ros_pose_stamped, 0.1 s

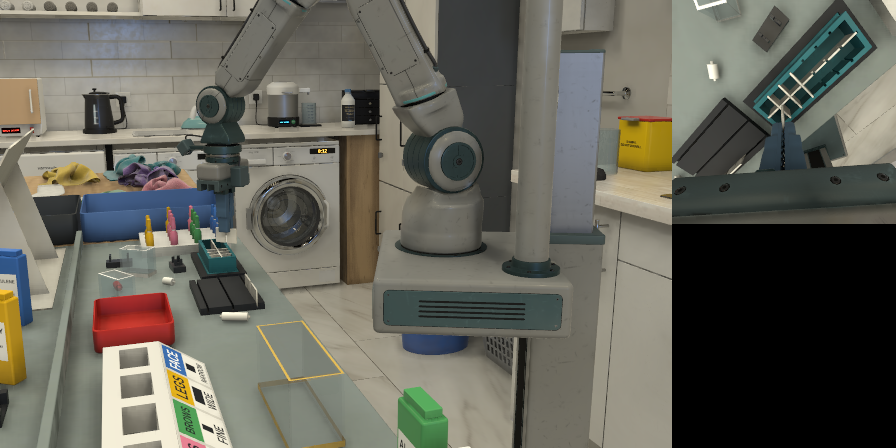R 460 -12 96, 0 0 -100, -29 -96 0, 1. Base. Camera 110 1258 381, 11 -97 -21, -99 -11 -1
pose: {position: {x: 0.4604, y: -0.0116, z: 0.0960}, orientation: {x: -0.989, y: 0.145, z: 0.001, w: 0.001}}
gripper: {position: 0.0013}
base: {forward: 0.0000, left: 0.0000, turn_left: 0.000}

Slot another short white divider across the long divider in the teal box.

pose: {position: {x: 0.4816, y: -0.0438, z: 0.0958}, orientation: {x: -0.998, y: -0.058, z: 0.001, w: -0.001}}
gripper: {position: 0.0003}
